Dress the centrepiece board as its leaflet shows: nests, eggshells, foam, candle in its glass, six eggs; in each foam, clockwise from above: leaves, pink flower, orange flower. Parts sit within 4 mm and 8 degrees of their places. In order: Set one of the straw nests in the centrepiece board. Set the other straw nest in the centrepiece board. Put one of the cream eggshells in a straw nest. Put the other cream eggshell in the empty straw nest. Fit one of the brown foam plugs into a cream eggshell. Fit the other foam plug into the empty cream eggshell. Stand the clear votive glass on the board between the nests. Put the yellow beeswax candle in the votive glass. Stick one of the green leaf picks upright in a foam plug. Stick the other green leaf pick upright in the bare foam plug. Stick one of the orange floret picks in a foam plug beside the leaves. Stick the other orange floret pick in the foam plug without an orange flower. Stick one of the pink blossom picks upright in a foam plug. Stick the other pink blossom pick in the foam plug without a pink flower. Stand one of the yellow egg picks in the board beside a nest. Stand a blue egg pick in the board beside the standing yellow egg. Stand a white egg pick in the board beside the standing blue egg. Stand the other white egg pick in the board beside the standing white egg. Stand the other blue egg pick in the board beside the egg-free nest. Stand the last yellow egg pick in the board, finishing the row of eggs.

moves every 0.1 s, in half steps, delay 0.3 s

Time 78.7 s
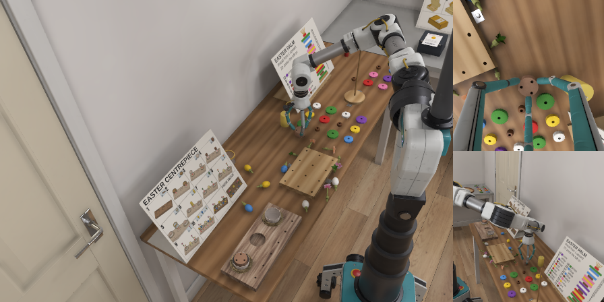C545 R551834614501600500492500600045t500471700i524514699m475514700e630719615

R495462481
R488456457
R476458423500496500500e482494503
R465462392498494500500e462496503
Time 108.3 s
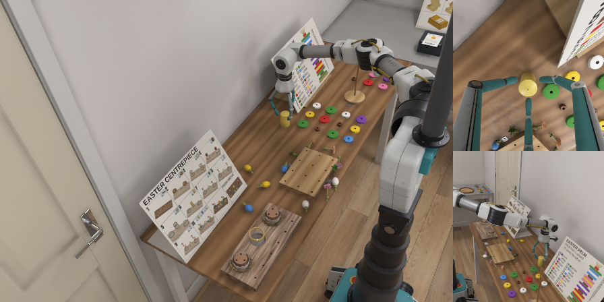C545 R537828636500600500598500481051t500468700i527516700m473516700e612729594

Rt500505500i495497500m505497500
Rt500501500i495497500m501500500
Rt500503499i498498499m503498499
Rt500507498i493496497m508495497
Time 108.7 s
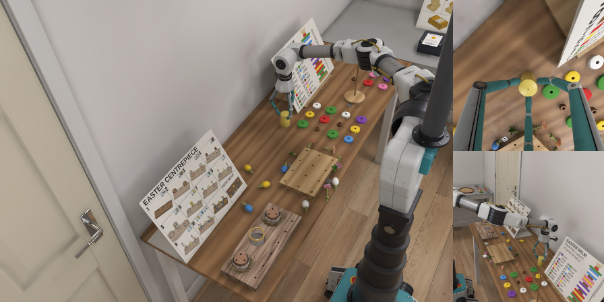C545 R537828636500600500598500481040t500473700i522513700m477514700e612729594

Rt500508498i493496497m510494497
R501488494m509494497
R501472492i492496498
R495458474
R486454446500504500500
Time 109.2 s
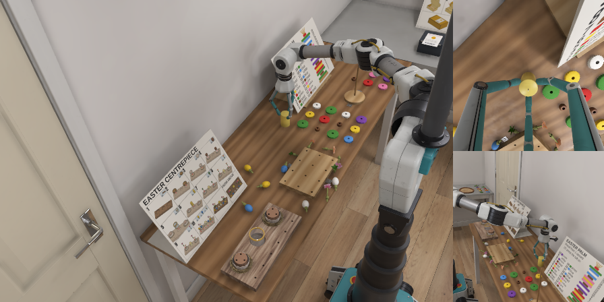C545 R537827636500600500598500481039t500474699i522513699m478513700e612729594

R476456409500510500500e515474505
R469462380500516500500t500508498i491494497m510494497e511476504
R467468362500522500500t500509498i490494497m511493497e505480503
R466474354500526500500i489494497
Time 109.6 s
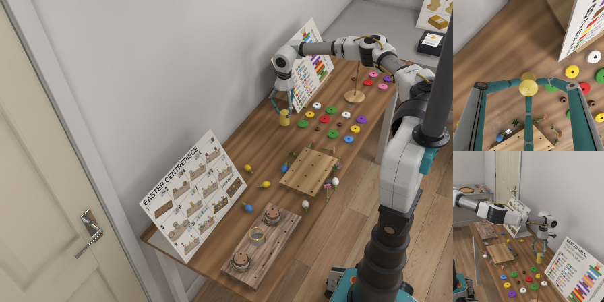C545 R535821628500600500598500478039t500474699i522513699m478513700e615725595

R464476352498528500500
R462478352498530500500
R462478354498532500500
R464480356500534498500
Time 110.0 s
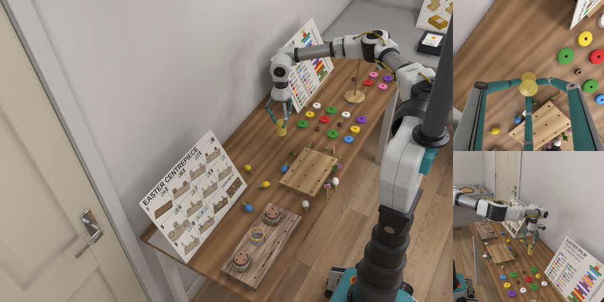C545 R529817604500600501593500464038t500475699i521513699m478513700e615722595

R464480356500536498500
R464482356498538500500e443498486
R465482358498540500500e438496482
R465482360498540500500
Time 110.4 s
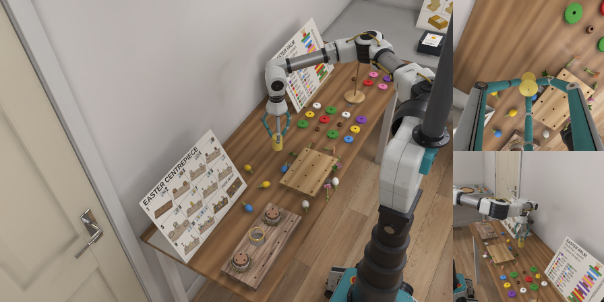C545 R521813575500600500583500444038t500475699i521513699m478513700e607722594

R465482360500540500500
R465484358500538500500
R464484356500538500500
R465484358498538500500
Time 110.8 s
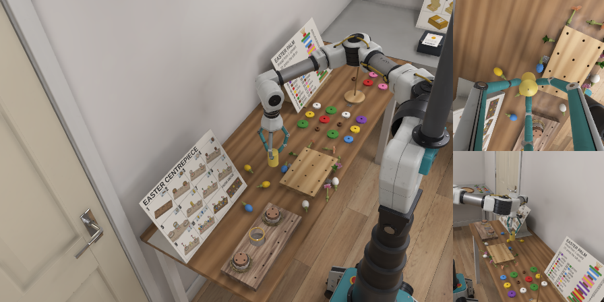C545 R515811553500600500569500427038t500475699i521513699m478513700e594721590

R465484358498538500500
R465484358498536500500e410502439
R464486356500534500500
R464486354500532500500
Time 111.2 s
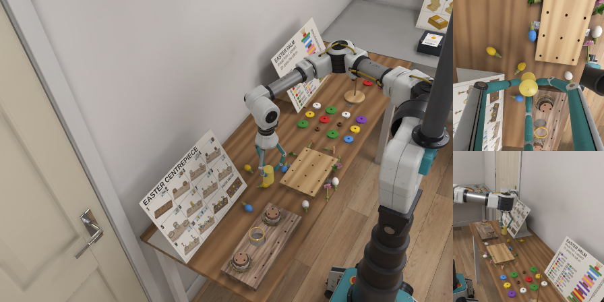C545 R508808524500600500547500412038t500475699i521513699m478513700e578722581

R464488352500530500500
R464488352498528500500
R465492358498524500500
R469498369500518500500
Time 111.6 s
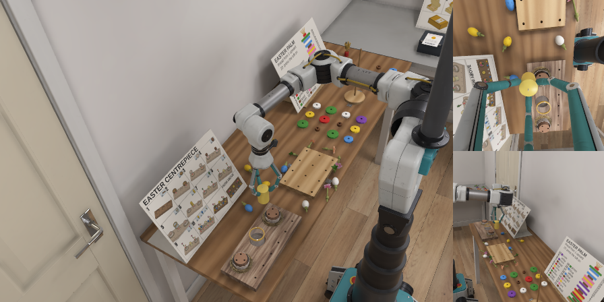C545 R501806499500600500529500404038t500475699i521513699m478513700e561723567

R476510397500512502500
R486524431500508502500
R494526467
R498516488
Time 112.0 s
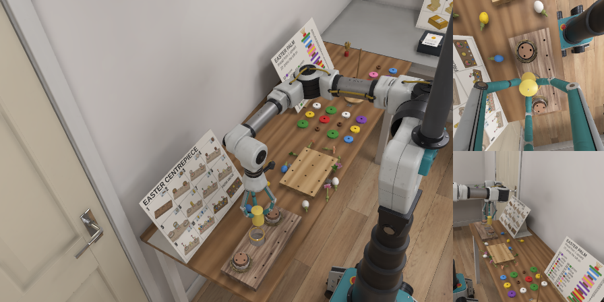C545 R496806479500600500519500402038t500475699i521513699m478513700e548724550

hold
hold
R502498498
hold
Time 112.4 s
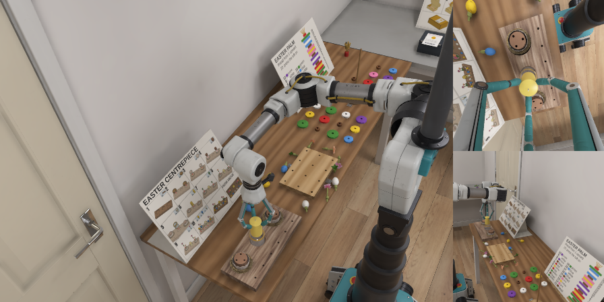C545 R495810475500600500517500401038t500475699i521513699m478513700e546727547

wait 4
R500500498
hold
hold
hold
R502510500
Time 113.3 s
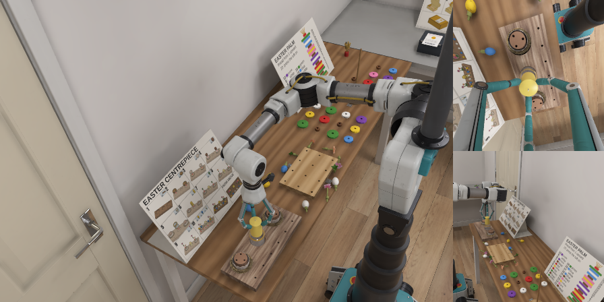C545 R495810475500600499517500402038t500475699i521513699m478513700e546727547

R502522502
R503534504
R502538502
R502540498
R501540496
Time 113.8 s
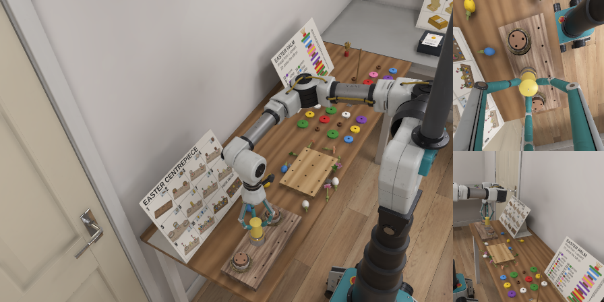C545 R495813475500600499517500402038t500475699i521513699m478513700e547729547

R499536496
R502532498
R502524498
R502516498
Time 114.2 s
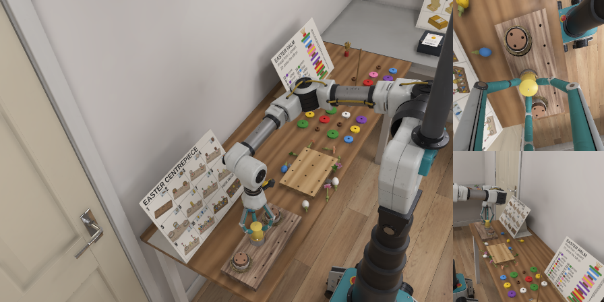C545 R495820475500600499517500402038t500475699i521513699m478513700e547733546

hold
hold
hold
Rt500507498i492495498m509495497
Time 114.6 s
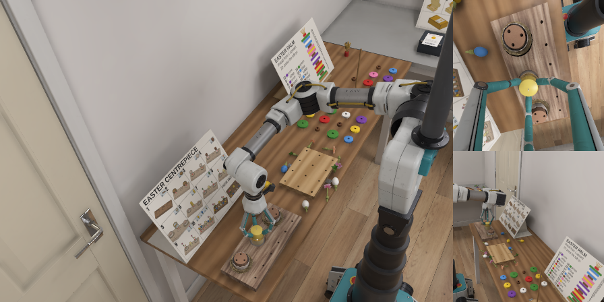C545 R495825475500600500517500402038t500475699i521513699m478513700e548735546

Rt500502499i497498499m503498499
Rt500499500i501500500m499500500
Rt500499500i501501500m499500500
Rt500498500i502501500m498501500
Rt500498500i502501500m498501500
Rt500494500i505503500m495503500
hold
Ri504502500
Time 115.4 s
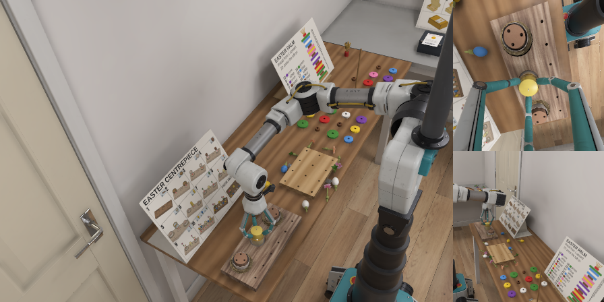C545 R495825475500600499517500402045t500471699i524514699m475515700e548735546

hold
R500496498
R500478498
R500460498
R502446498
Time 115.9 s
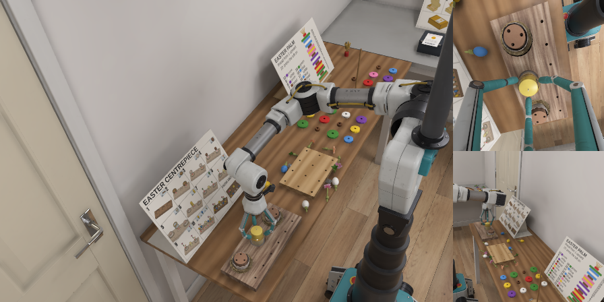C545 R495825475500600499517500402054t500467699i529517699m471517700e548735546

R502448498
R502464498
hold
R502494498
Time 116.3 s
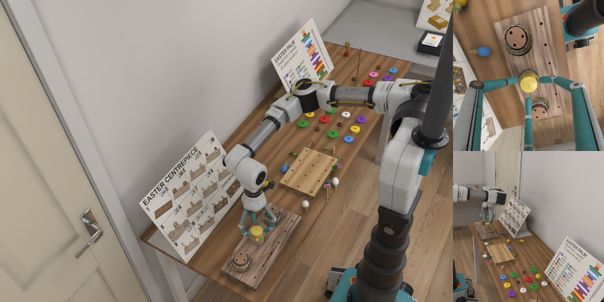C545 R495817475500600499517500402054t500467699i529517699m471517700e547731547

hold
hold
hold
hold
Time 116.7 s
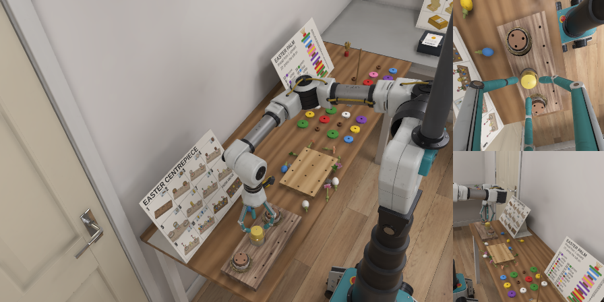C545 R495815475500600499517500402054t500467699i529517699m471517700e547729547

R505488507t500505500i495497500m505497500
R510478523500498498500t500511500i491494500m510494500
R523478559500490498500t500512500i490494500m511494500
R534488591499482496500t500503499i496497499m505497499
R541500619499474494500t500507498i490494497m510494497
R547504630497468492500t500501500i499500500m501499500
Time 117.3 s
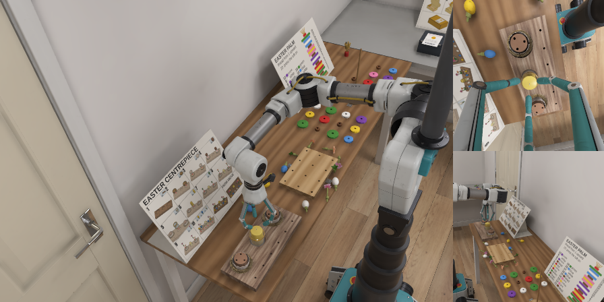C545 R498812482501600499521499402032t500478699i520511699m481511700e549728551

R548508632497462492500t500505500i495498499m505497499
R548508632495458493500t500498502i503502502m496502502e581492581
R547510628494454491500t500499501
R547510628494452491500
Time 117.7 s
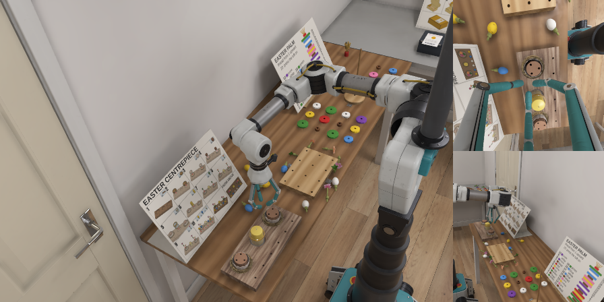C545 R505813502504600498537497407025t500480699i516509698m485509699e562727568

R547512626492452491500
R547512626492452491500
R545512626490452492500
R545512626490450492500
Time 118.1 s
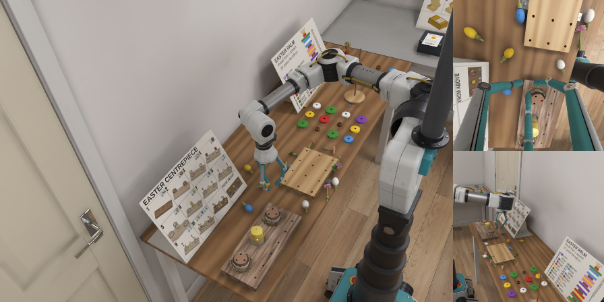C545 R515815528511599495564489424028t500479700i518510700m482510700e577726580

R547512628491452494500
R549514629491454494500
R549516629491458495500
R549520627491462495500
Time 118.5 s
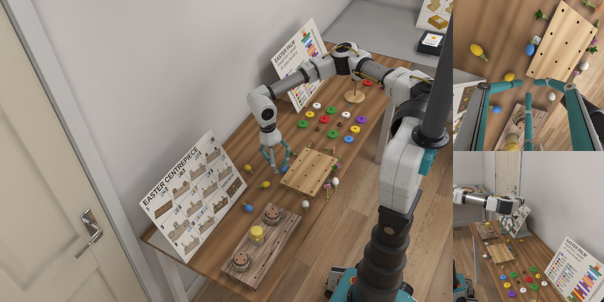C545 R522817549516598493581483444028t500479700i518510700m482510700e590726587

R547528620493470495500
R544534602495476497500e539504511
R534540565498486498500
R522538531498492500500
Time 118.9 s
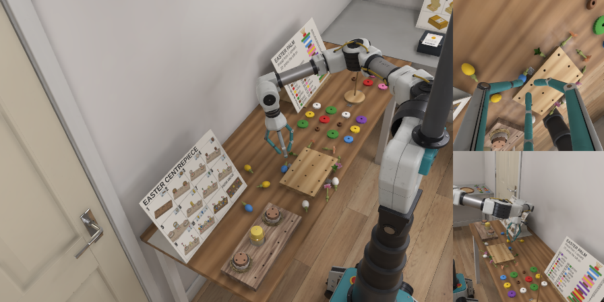C545 R532822574522597491592477468028t500479700i518510700m482510700e601727591

R511528506
hold
R501502496502500500500
hold
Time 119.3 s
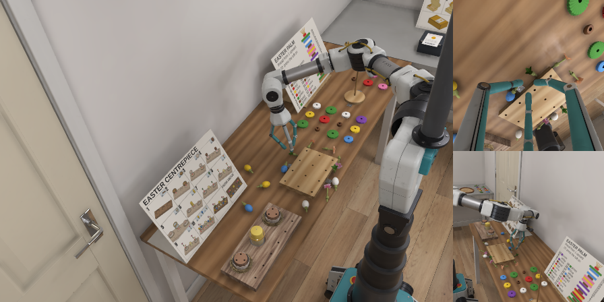C545 R536828581522597491593476473028t500479700i518510700m482510700e604728592

hold
hold
hold
R502510510500502500500
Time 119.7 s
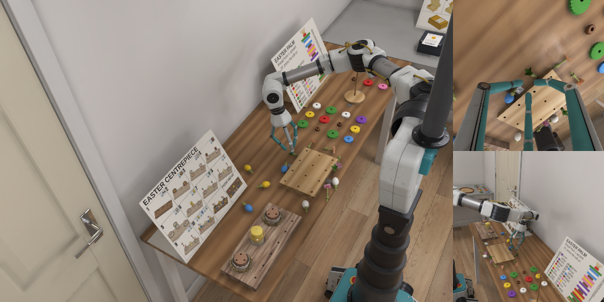C545 R536829581523597491593476473028t500479700i518510700m482510700e604729592

R502524524500506500500
R505536530
R506540523500506502500
R506536511
R507532503
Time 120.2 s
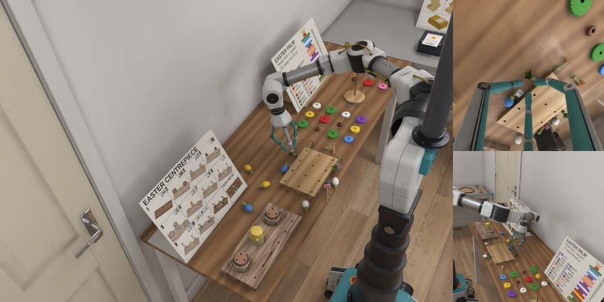C545 R537833584523597490592476470028t500479700i518510700m482510700e604731592

R506524497
R505516495
R503508495
hold
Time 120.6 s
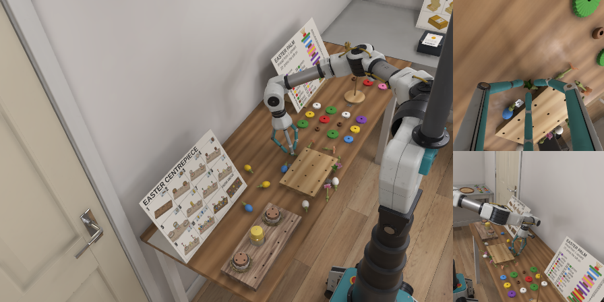C545 R538839586522597490592476469028t500479700i518510700m482510700e604734591

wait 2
Rt500505500i496497500m505497500
hold
Rt500505500i496497500m505497500
Rt500505500i495498500m505497500
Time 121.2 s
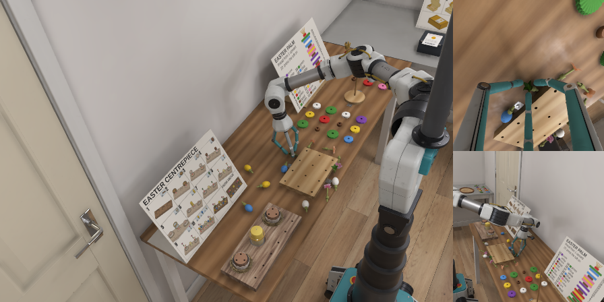C545 R538841586522597490592476469027t500480700i517510700m483510700e604734591

Rt500505500i495498500m505497500
Rt500501500i495498500m505497500
Rt500503499i496498499m505497498
Rt500503498i497498498
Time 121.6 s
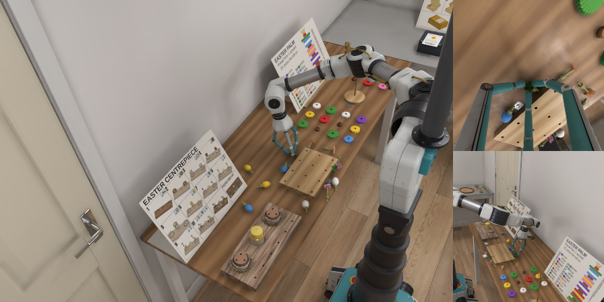C545 R538841586522597490592476469015t500486700i512507700m488507700e604734591

R502494498
R502484498i497498498m504498498
R500474498
R500464498
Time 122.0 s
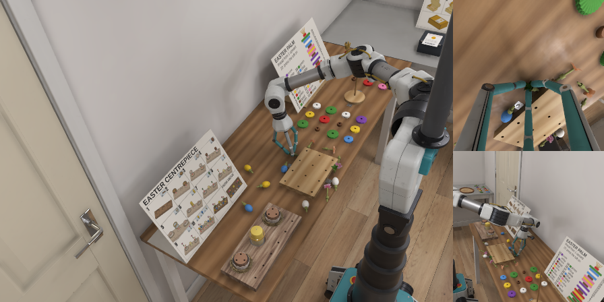C545 R538840586522597490592476469014t500487699i512507700m489506700e605734591

R499464496
R502468498
R501478496
R502488498500500498500
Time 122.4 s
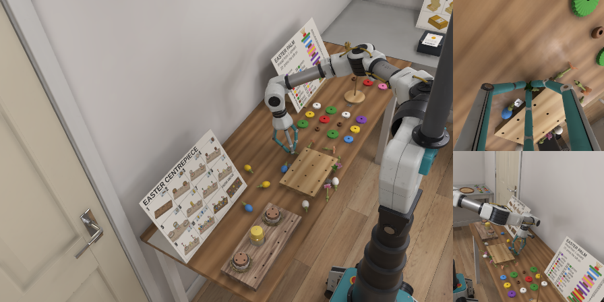C545 R538836586521597490592477469014t500487699i512506699m489507700e606732592

hold
hold
hold
R499480492i496498499m503497499
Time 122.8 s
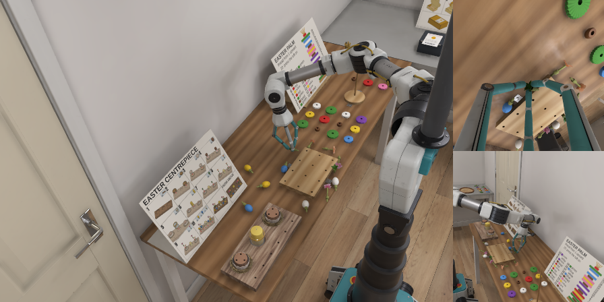C545 R538833586522597490592476469014t500487699i512506699m489507700e606731592

R495458485498498502500
R488430468493492505500
R483410452487488508500
R476398435482482511500
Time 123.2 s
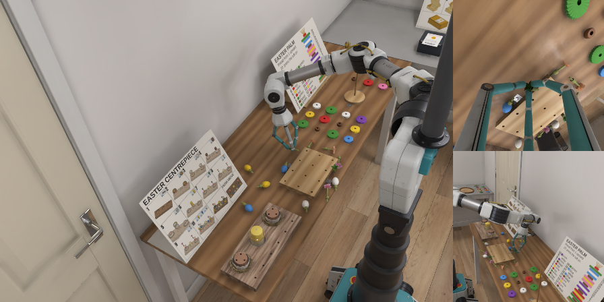C545 R538830585522597490592476469014t500487699i512506699m489506700e606730592

R470398424478476514500
R466410409476472516500e500480502
R462428399475470519500e494490499
R459446392472468523500e491502497
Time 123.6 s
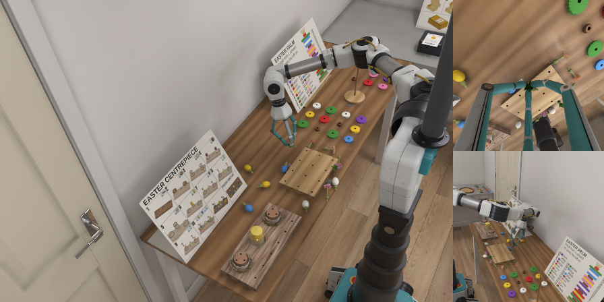C545 R533814574517597483596480481013t500487699i512506699m489506700e608725594

R458462388472466525500
R458472388470466528500
R458478388471466530500
R458486388471466532500
